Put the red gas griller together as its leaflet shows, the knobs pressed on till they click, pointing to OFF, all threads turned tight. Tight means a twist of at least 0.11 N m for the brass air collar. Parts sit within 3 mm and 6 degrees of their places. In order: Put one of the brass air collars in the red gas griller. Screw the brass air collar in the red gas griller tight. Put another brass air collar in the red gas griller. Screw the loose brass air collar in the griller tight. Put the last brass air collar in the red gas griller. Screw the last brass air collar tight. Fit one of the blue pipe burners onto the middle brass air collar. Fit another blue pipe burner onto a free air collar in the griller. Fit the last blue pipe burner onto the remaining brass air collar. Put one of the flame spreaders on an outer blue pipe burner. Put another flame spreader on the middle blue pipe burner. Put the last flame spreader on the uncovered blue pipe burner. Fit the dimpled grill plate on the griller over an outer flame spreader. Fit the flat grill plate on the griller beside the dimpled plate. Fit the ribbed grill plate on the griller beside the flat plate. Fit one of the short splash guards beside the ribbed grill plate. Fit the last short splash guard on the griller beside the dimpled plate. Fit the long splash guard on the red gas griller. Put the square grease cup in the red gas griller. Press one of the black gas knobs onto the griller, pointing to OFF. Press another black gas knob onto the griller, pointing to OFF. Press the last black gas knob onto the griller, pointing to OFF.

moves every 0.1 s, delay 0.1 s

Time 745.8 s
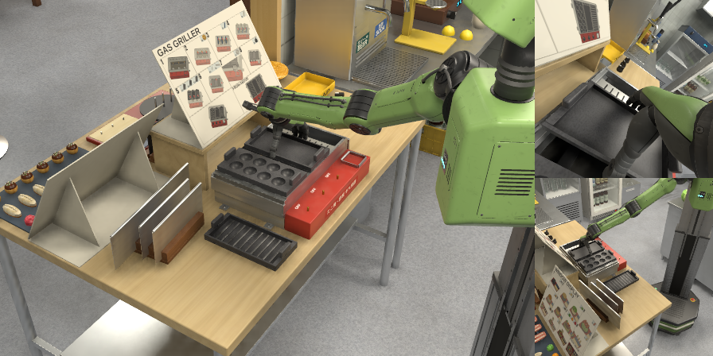C537 R511771649498600496555504584096t515480619i521614619m504614620r488615617e556704585

R497495498495502499500
R498498494
R498500491
R497500491
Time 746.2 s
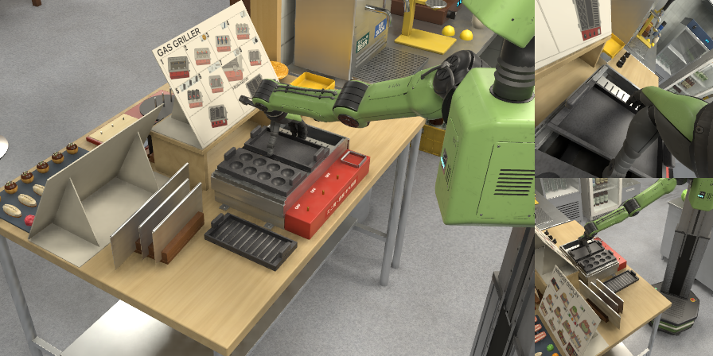C537 R510770648499600490557509582096t515480619i521614619m504614620r488615617e550699585

R496500491500500499500
R495500491
R496500490
R497499491i500499501m500499501
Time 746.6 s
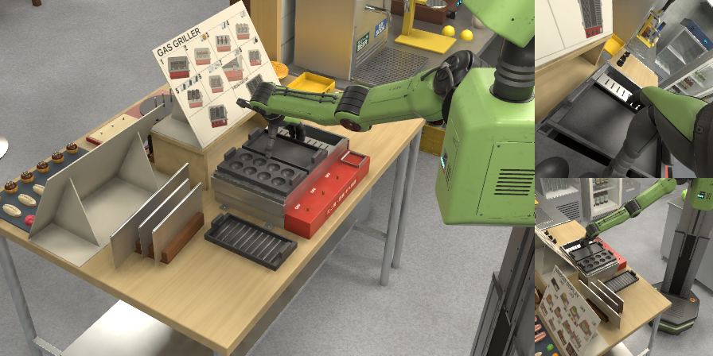C537 R508770645500600490557508582096t515480619i521614619m504615620r488616617e551701584

R498499494
R499499499i500498501
R501498504m499497501
R501494508i499497501m499496501
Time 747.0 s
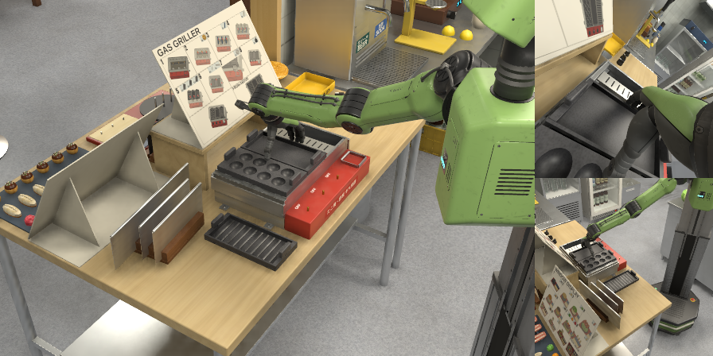C537 R508769643500600490557508582096t515480619i521615619m504616621r488615617e552703583

R500480505498501498500
R498468501497501496500i500501500m500500499
R498475499
R500490499
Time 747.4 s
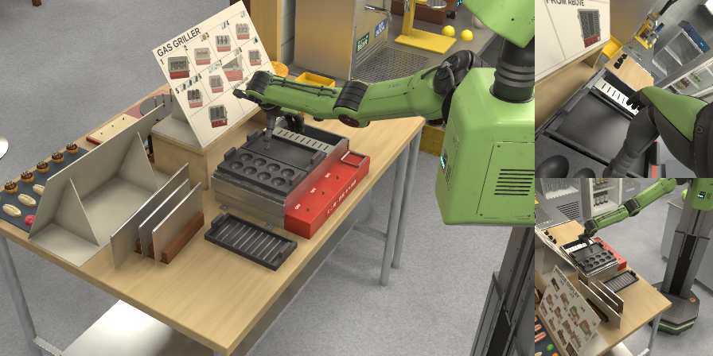C537 R507760645503599488558508581096t515480619i521614620m504613621r488615617e550699585

hold
hold
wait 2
R503491492502503498500
R507484483505505497500t500498498i500503497m500504498r500503498
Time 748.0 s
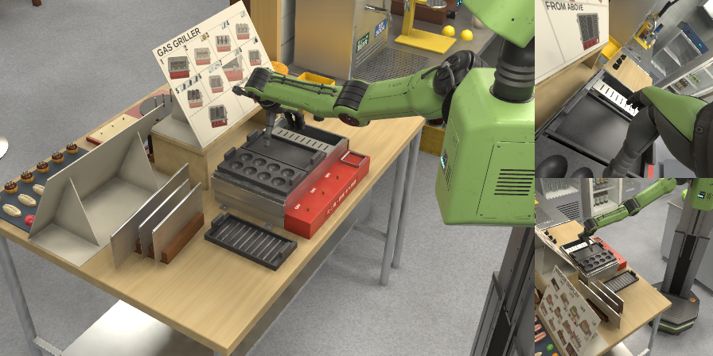C537 R507760645503599488558508581096t515480619i521614620m504614620r488615617e550699585

R510486476508506497500t499495497i500505496m500506497r500504496
R512493474508505498500t497496497i500504497
R509498482505503499500t500497498
hold
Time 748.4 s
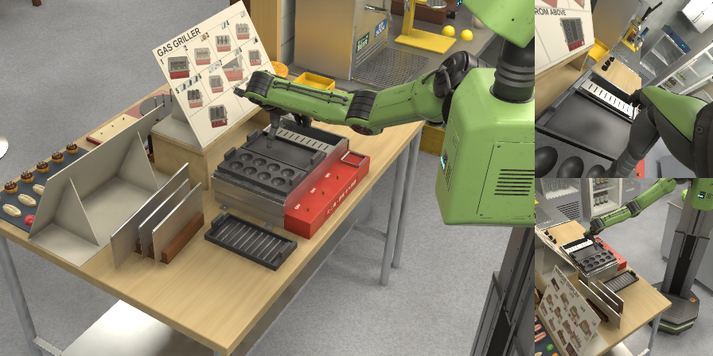C537 R511755636506600497564498577096t514476616i521618616m504619618r488619614e559706585

hold
hold
hold
hold
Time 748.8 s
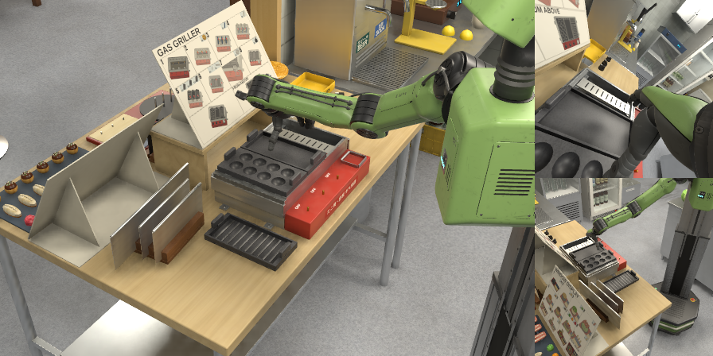C537 R512755635507600499565497576096t515475616i521618616m504620617r488619613e560707585

B500500504
R500500499 B500500516
B500500533
R498500498 B500500550
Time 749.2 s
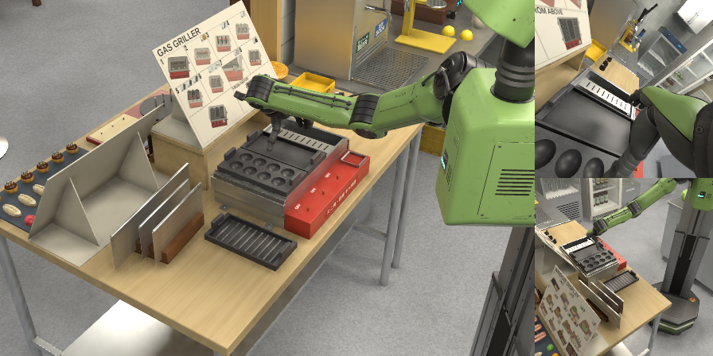C537 R510755633506600498564497577096t515475616i521619616m504620617r488619613e559707584

B500500562
R499499498 B500500569
B500500569
B500500564
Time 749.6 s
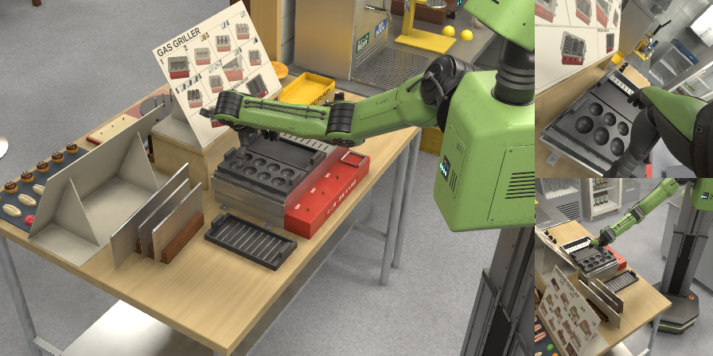C537 R486755614507600499550497587096t515475615i521619616m504620617r488619613e542707574

B500500554
B500500541
B500500524
R501500501
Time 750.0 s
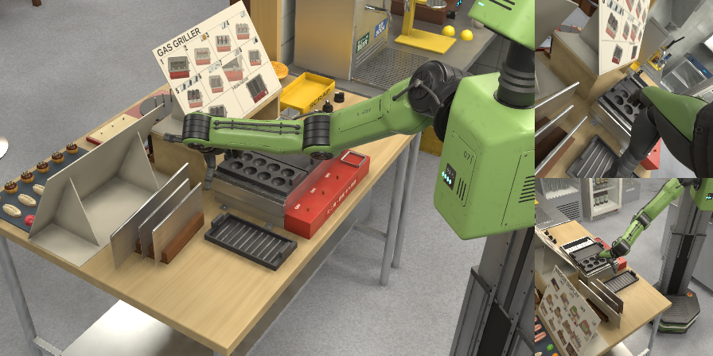C537 R468755594507600501536497593096t515475615i521619616m504620617r488619613e529707562

R501500502
hold
hold
hold
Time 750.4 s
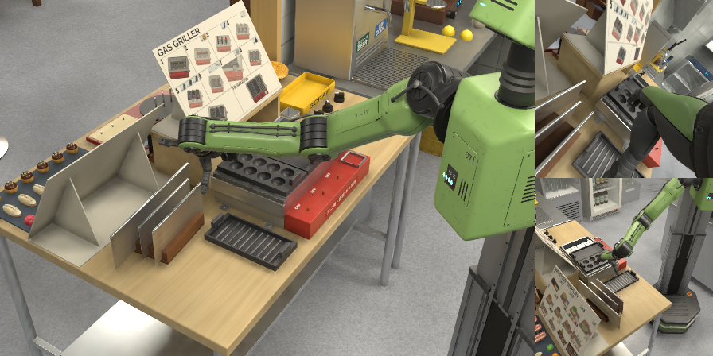C537 R465755591507600501534497594096t515475615i521619616m504620617r488619613e528707561

R508510492502503501500
R518521484504505503500
R526527478505506505500
R529526477505506506500
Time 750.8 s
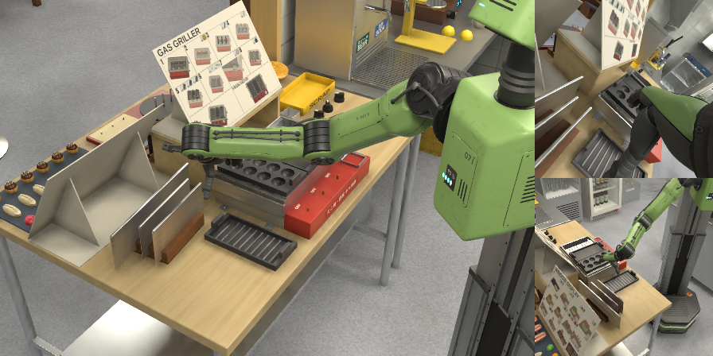C537 R468759588505600503537495593096t515475615i521619616m504620617r488619613e531710560

R529527476504507507500
R527530478502509507500
R521535483500508505500
R515537488498506504500
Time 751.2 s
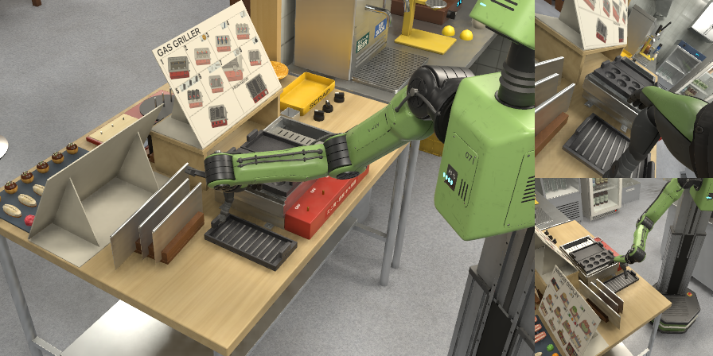C537 R479769579496600509546494589096t515475615i521619616m504620617r488619613e544719559

R508536493497503503500
R504531496497502502500
R501518498
R500506499
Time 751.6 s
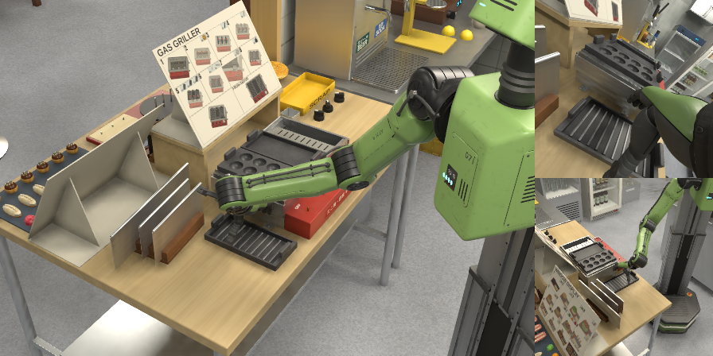C537 R484784575492599507552498585096t515475615i521619616m504620617r488619613e547724555

hold
hold
R503508503500500502500
R505516506500500504500
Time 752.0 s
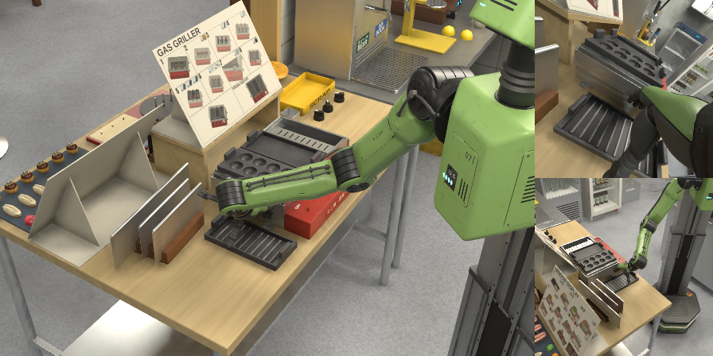C537 R484787575491599506553500585096t515475615i521619616m504620617r488619613e547724555

R505519506500500504500
R503516504499500502500
R501514502
R499513500498500499500
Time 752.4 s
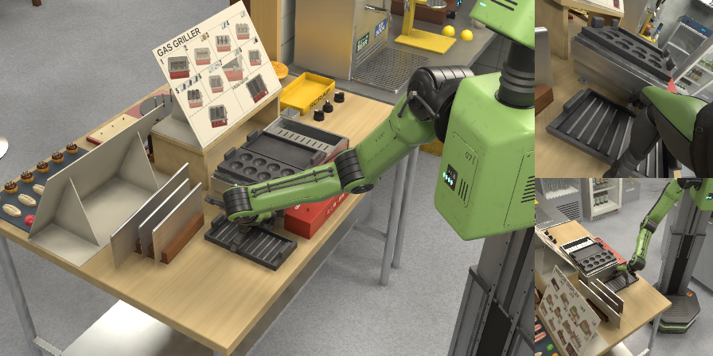C537 R486795577487599506553502585096t515475615i521619616m504620617r488619613e550725555

R497510496498500498500
R496505493498500498500
R496501494498500499500
R499500497
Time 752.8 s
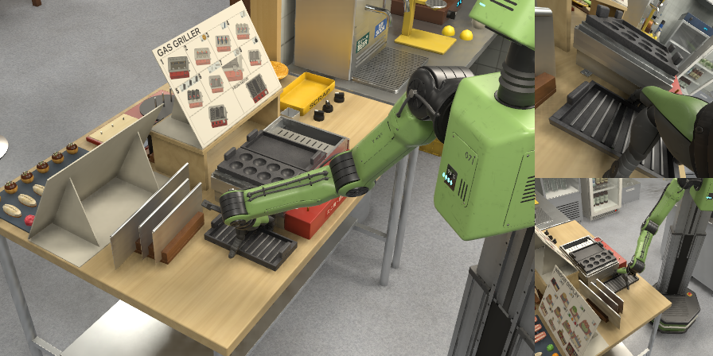C537 R485798575489599503553504585096t515475615i521619616m504620617r488619613e547725552

R499500498
hold
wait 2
Rt500506504m500491506r500493505
Rt500512507m500487508r500489507
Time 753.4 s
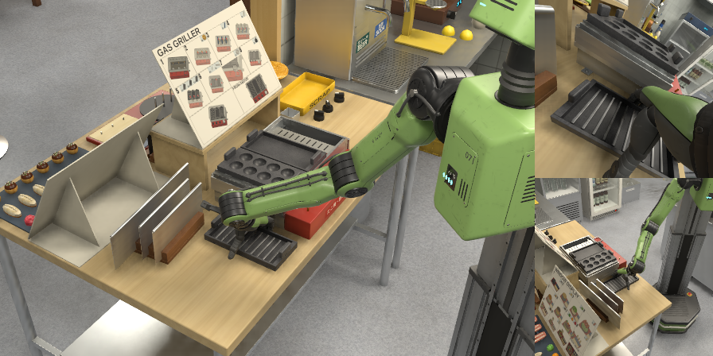C537 R485798575490599502553504585096t515475615i521620616m504620617r488620613e546725551

Rm500500499r500502499
hold
Rt500508503
Rt500512502
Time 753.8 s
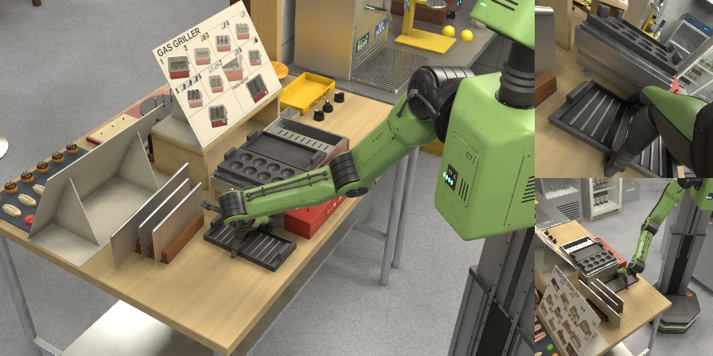C537 R485798575490599502553504585096t515485622i521619616m504616620r488617616e546725552

hold
hold
Rt500499500i500495502m500498501r500498501
Rt501516503i500487505m500493502r500496502
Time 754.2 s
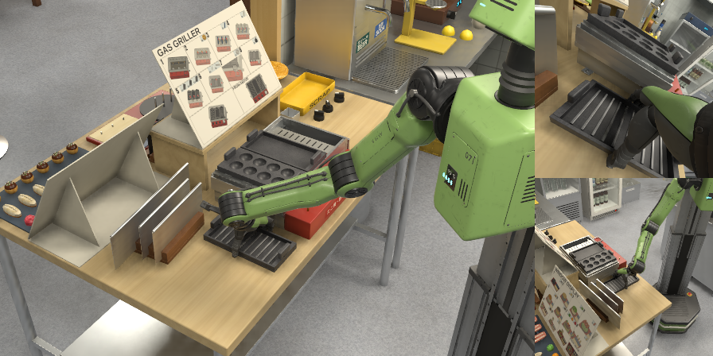C537 R484798575489599502553504585096t515495624i521619616m504619618r488621613e546725551

Rt501534502i499480507m500489503r500494502
Rt502539500i499479506m500489502r500494502
hold
Rr500497501
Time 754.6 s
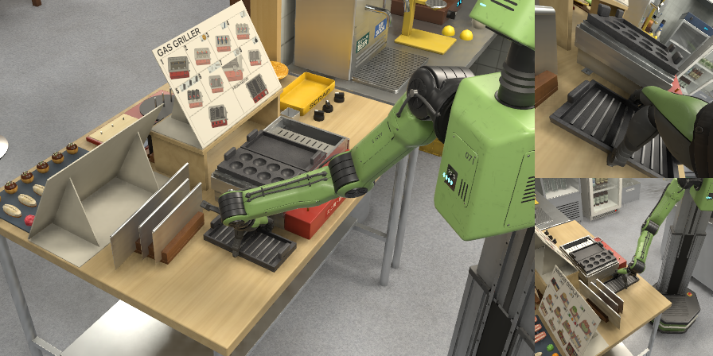C537 R484798575489599502553504585096t515498624i521616617m504616619r488616615e546725551

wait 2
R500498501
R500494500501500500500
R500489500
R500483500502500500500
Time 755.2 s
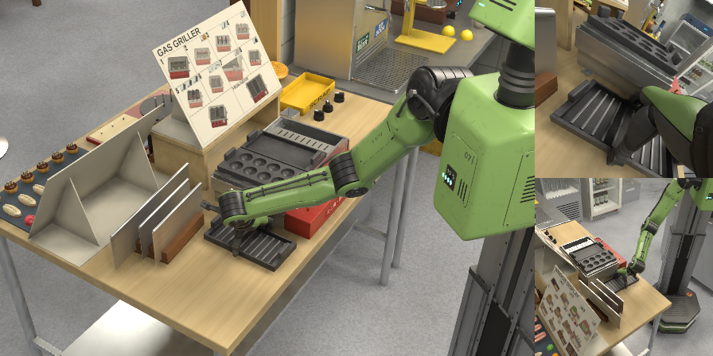C537 R484797575489599502553504585096t516498625i521616617m503616619r488616615e546725552

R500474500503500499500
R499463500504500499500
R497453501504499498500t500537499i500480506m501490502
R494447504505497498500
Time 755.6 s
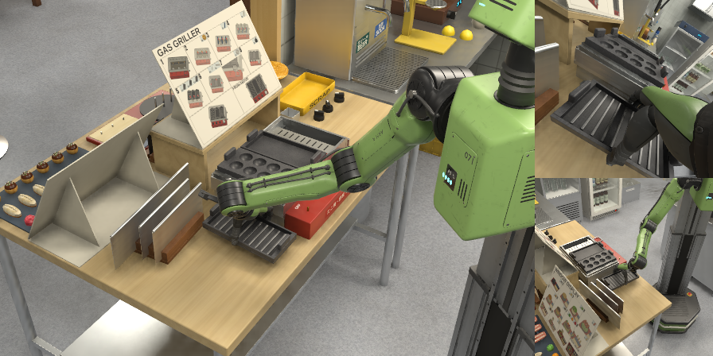C537 R484788575490599506553500585096t516498625i520616617m503616618r488616615e548724555

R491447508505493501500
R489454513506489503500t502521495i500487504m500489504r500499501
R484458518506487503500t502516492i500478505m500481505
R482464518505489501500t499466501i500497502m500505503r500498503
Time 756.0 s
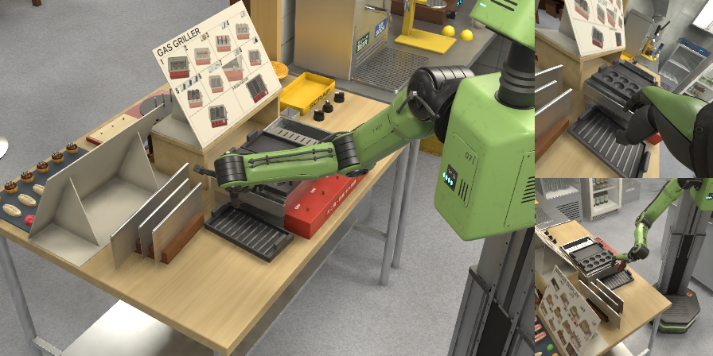C537 R480766579488598513545494589049t516535624i521595624m504604621r488613616e548719563

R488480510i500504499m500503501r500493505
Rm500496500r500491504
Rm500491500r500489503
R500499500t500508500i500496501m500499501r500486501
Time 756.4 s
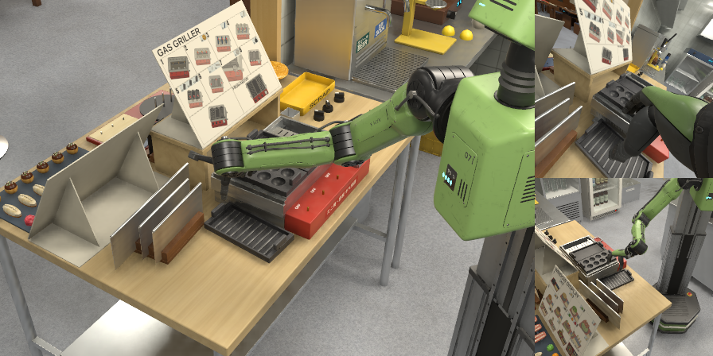C537 R475757583486598516536490593075t515505625i521591626m504599625r488607621e546715567

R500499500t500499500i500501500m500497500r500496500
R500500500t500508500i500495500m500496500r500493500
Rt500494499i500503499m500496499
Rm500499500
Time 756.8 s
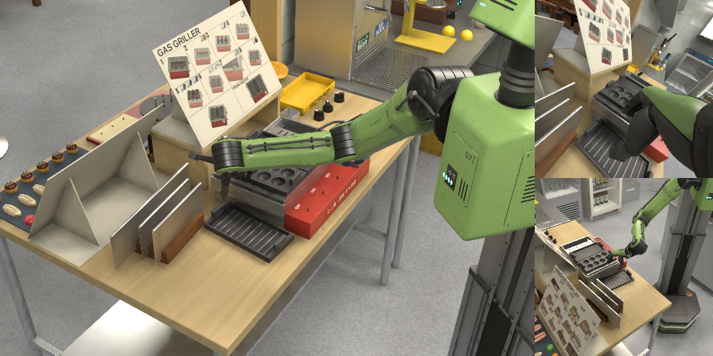C537 R475757583486598516536490593067t515508625i521588626m504592625r488595622e546715567

R501502499t500492500i500506500m500503500r500501500
R504510495498503499500t500487500i500512500m500511500r500510500
R508521491497506499500t500482496i500518496m500519497r500519497
R513529486496509499500t500480492i500522490m500519494r500522493
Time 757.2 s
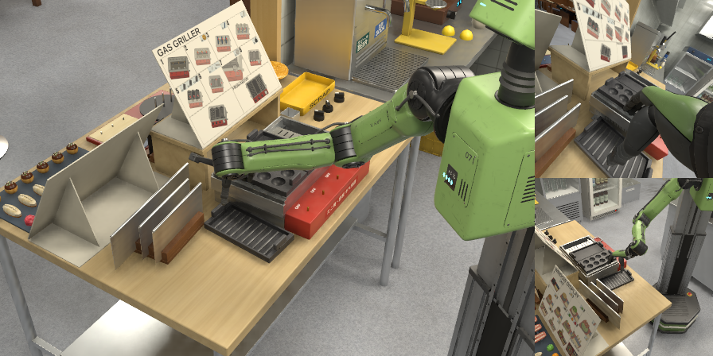C537 R476759583486598515537491592084t515498625i521597626m504596625r488596622e546716566

R516534483496510498500t498484492i500515492m500516493r500515493
R515538484495509498500t497490494i501511493m500510495r500509495
R511541488495507498500t499494497i500503497
R507540493496505499500t501498498i500500499
